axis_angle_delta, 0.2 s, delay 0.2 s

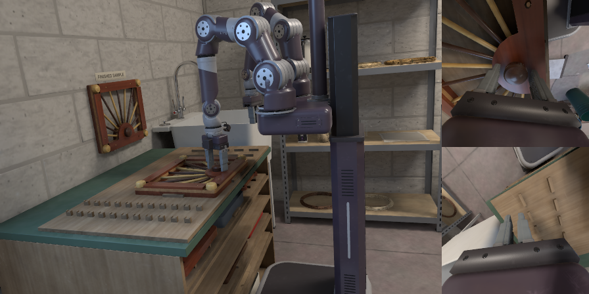R 284 -329 156, -1 0 -100, 29 96 0, 14. L 314 114 62, 0 0 -100, -91 42 -1, 62. Base. Camera -188 1314 435, 36 -90 -22, -93 -35 -10

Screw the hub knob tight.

right position: 0.0 0.0 0.0; rotation: -0.95 0.31 -0.04 0.1
left position: -0.1 0.0 1.3; rotation: 0.11 0.22 -0.97 0.6
base: 0.0 0.0 0.0
